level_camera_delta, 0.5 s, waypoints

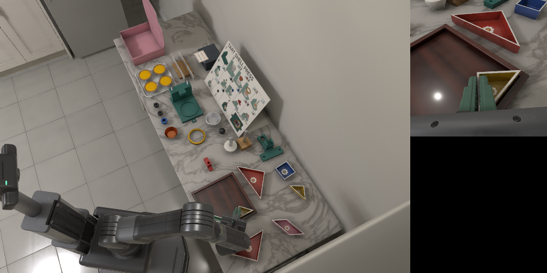R 117 1501 384, 28 57 77, 95 -6 -30, 4. Base. Camera 1549, -2 89 46, 100 2 0

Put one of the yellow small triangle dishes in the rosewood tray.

R501504497500500500514
